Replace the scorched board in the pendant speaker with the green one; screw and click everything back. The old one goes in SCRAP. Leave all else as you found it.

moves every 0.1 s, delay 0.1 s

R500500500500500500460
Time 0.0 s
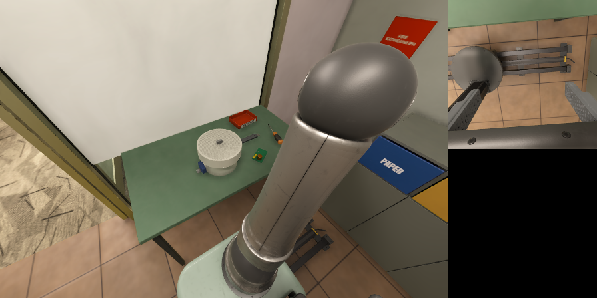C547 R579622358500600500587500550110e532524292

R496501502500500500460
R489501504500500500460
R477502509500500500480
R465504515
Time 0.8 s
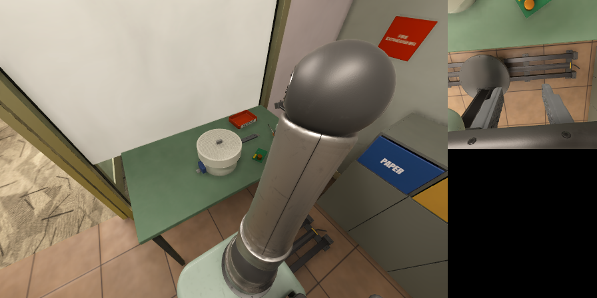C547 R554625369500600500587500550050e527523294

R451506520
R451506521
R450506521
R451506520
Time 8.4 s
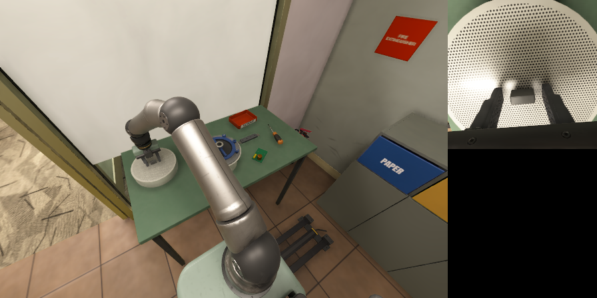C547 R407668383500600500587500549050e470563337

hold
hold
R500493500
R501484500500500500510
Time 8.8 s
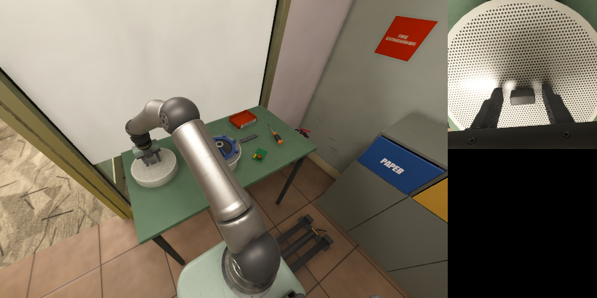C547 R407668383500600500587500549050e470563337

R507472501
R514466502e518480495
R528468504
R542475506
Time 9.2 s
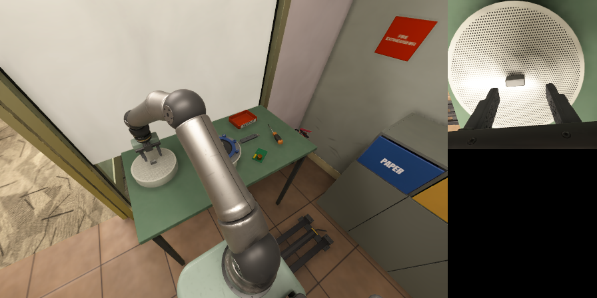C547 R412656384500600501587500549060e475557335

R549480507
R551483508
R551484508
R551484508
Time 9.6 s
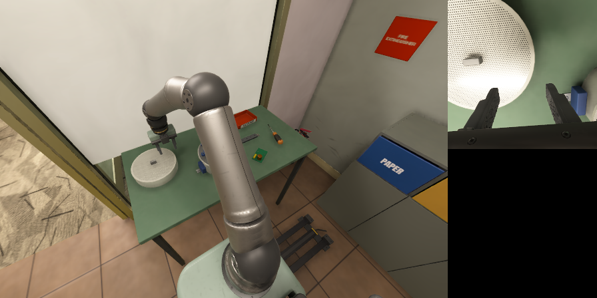C547 R436647387500600501587500549060e492544330

R551487508
R551490508
R552494508
R553497508
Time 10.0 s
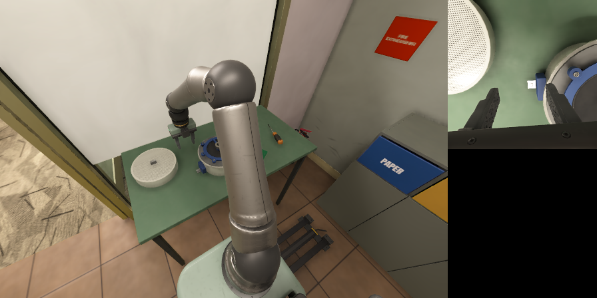C547 R456642390500600501587500549060e501539327

R553499508
R552500508
R550500508
R546500507e521498498
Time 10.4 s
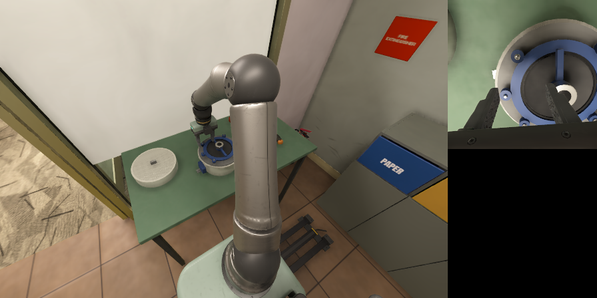C547 R482642394500600500587500550060e513535323

R534500505
R522500503
R510500501
hold
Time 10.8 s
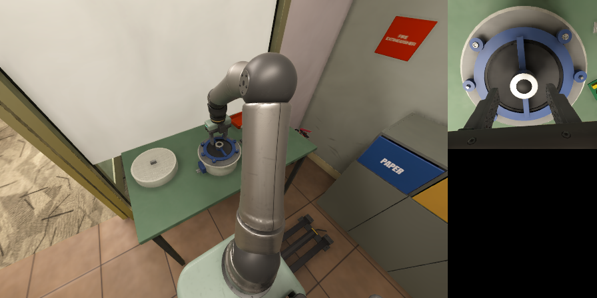C547 R492642395500600500587500549060e518535323

hold
hold
R499503500
R499508500
R500514501
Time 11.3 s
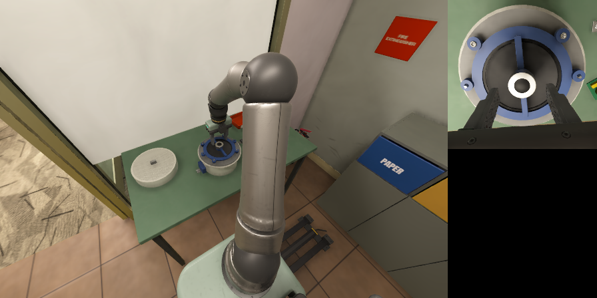C547 R492643395500600500587500549060e518535323

R500517501
R500515500
R499511499
R500505499
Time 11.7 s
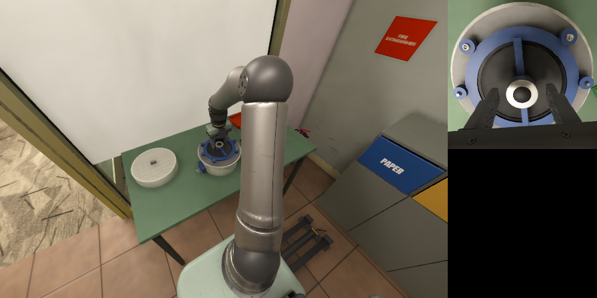C547 R493649396500600500587500549060e517537327

hold
hold
R500500500500500500460
R500500500500500500460
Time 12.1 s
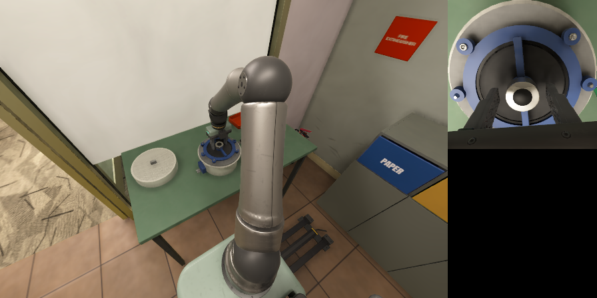C547 R492650395500600500587500549060e517537327

R500500500500500500460
R500500500500500500490
R500500500500500500490
R500500500500500500490
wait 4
R500497500
R500493500
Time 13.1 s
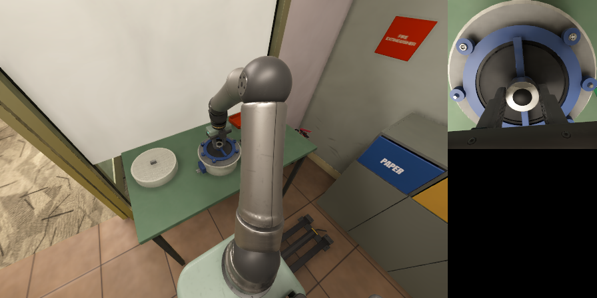C547 R493650395500600500587500549041e517537326

R500489500
R500490500
R501487500
R505484498
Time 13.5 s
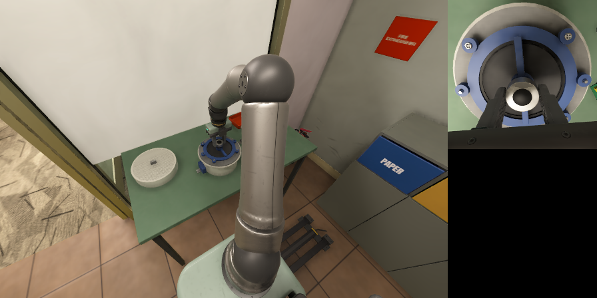C547 R493645395500600500587500549041e517536324

R516485494
R529488489
R540496484
R546503482
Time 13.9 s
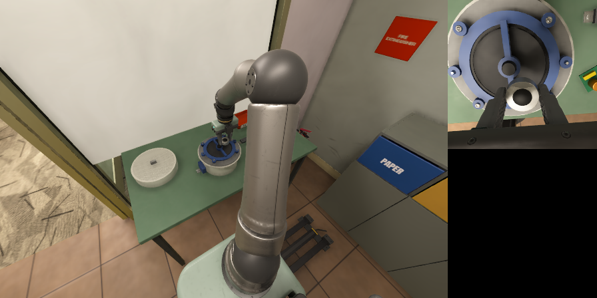C547 R502640392500600501587500549041e520533319

R549507482
R548508482
R545513482
R542520483
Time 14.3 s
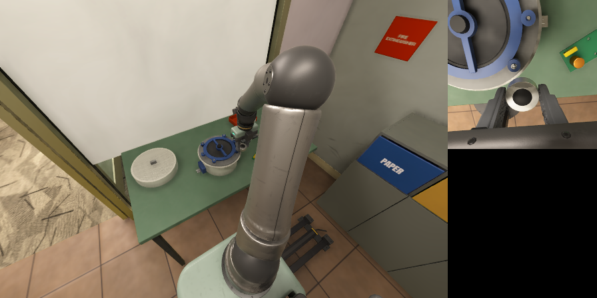C547 R525644383500600500587500549041e527529311

R533532487
R524542491
R517548494
R513548495e516520528
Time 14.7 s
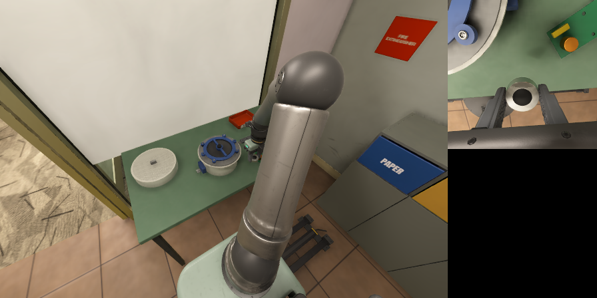C547 R536659378500600500587500549041e532532316

R508543497
R504536499
R500525500
R500515500
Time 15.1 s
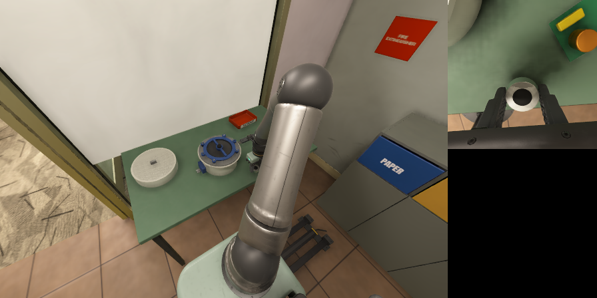C547 R539677377500600500587500549041e538542329

R500510499
R500508500500500500519
R500505500
hold
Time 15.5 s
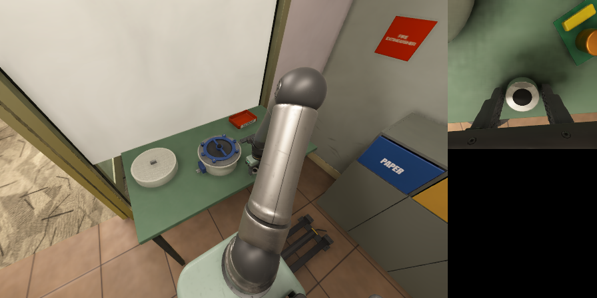C547 R539681377500600500587500549060e538544331

hold
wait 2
R500492500
R500483501501501500496
R500471503504503502500
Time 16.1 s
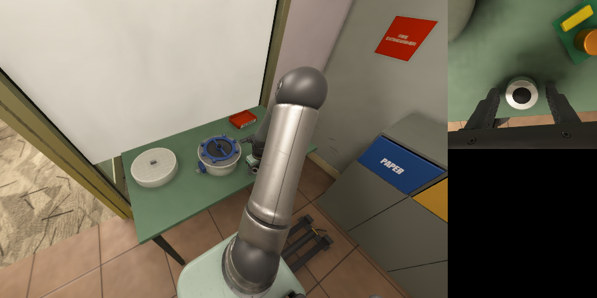C547 R539677377500600501587500549058e537542329

R503464507506504504500
R511471515507504504500
R518485526506504503500
R526496536507505503500
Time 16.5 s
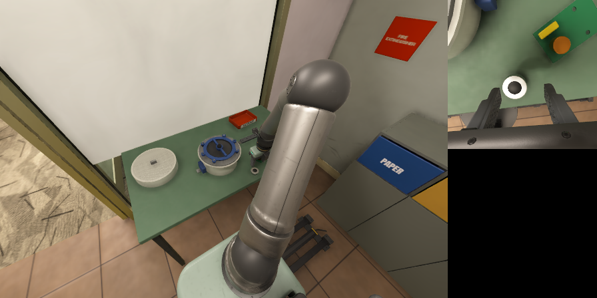C547 R542666382496599510590500544056e540537321

R531501542509506504500
R534502544510506504500
R533502545510506504500
R533502545510506504500
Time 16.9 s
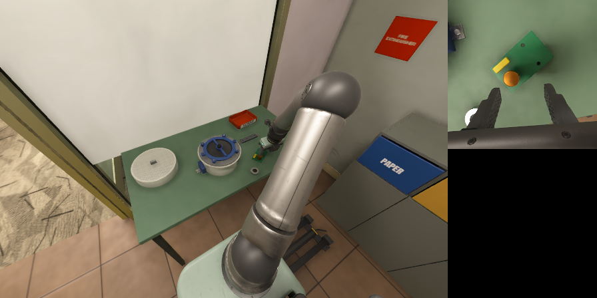C547 R556666401491597523593500536056e550543324

R534502545510506503500
R534501546510506503500
R533501545510506503500
R532501543509506502500
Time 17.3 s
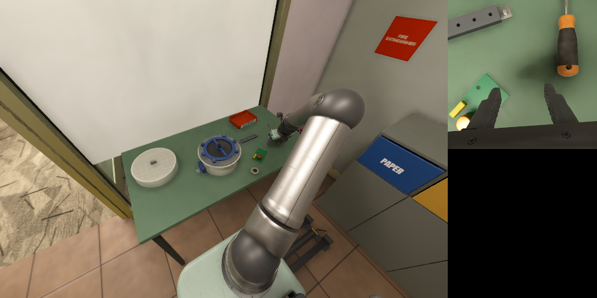C547 R571667420489592537596500527056e562554329

R530501540509505502500
R522501530507503501500
R514501518505503501500
R505500509
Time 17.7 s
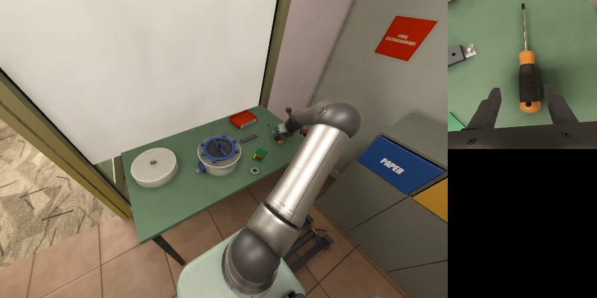C547 R582667435490587548598500521056e569565334

hold
hold
hold
hold
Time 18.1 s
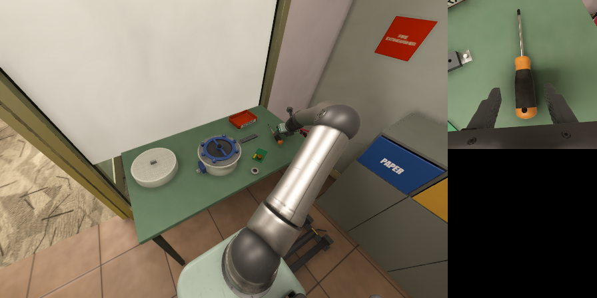C547 R583667437490586549598500520056e570567334

R501507500
R502514500
R502520500
R500523500
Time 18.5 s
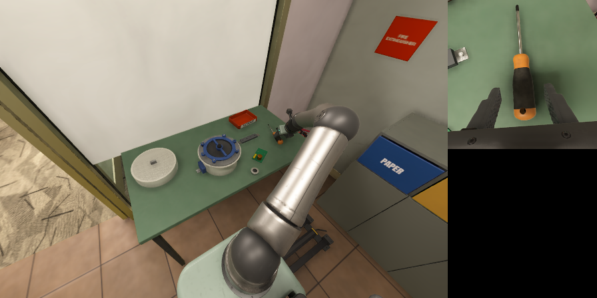C547 R584671437490586549598500520056e571569335

R500521500
R500517500
R500509500
hold
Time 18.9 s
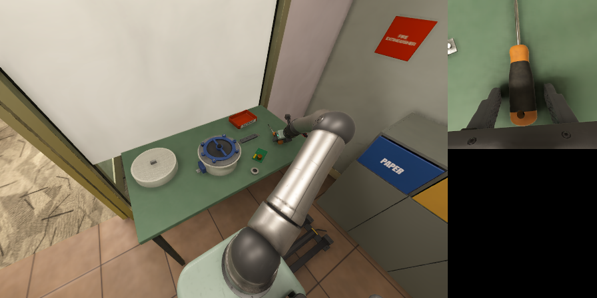C547 R584680437490586549598500520056e573575337

hold
R500500500500500500460
R500500500500500500460
R500500500500500500460
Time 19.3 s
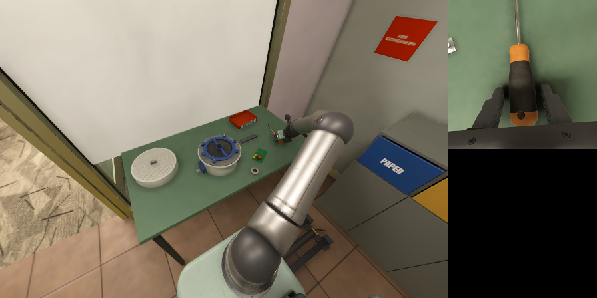C547 R583680437490586549598500520033e573575337

R500500500500500500490
R500500500500500500490
R500500500500500500490
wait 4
R500492500500500500504
R500484499
R496476497497498499500
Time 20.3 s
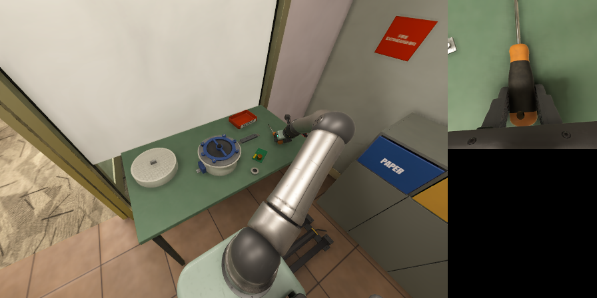C547 R583679437490587549598500520032e572574337

R491472494494495498500
R484471489490491497500
R478473483486487496500
R476474481484485494500
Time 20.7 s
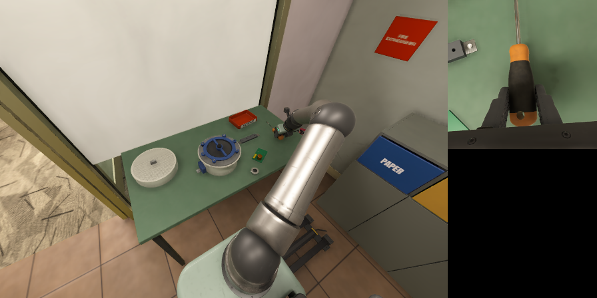C547 R578666433489592538595500530033e564563336

R475473480483484493500
R476473480483484491500
R476473480484484490500
R476473480484484490500e476487501
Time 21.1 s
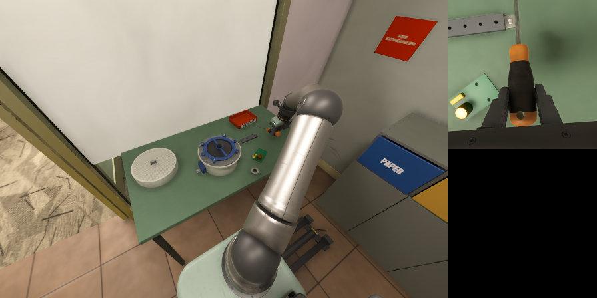C547 R568654424494599511585499552033e552556338

R477472480485484489500
R478471481486484488500
R477471482487484487500
R478471482487484486500
